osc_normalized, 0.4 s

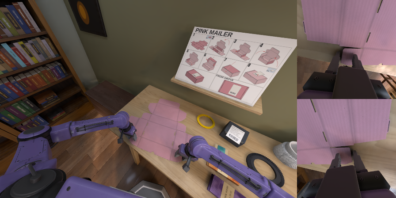R 354 -129 19, 3 20 -98, -14 -97 -20, 40. L 400 195 18, -3 -20 -98, -15 -97 20, 40. Base. Camera 129 18 706, 68 16 -71, 22 -98 0

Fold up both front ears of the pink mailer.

[0.011, 0.066, 0.075, 0.000, 0.000, 0.000, 0.16, -0.004, -0.068, 0.077, 0.000, 0.000, 0.000, 0.14, 0.000, 0.000, 0.000]
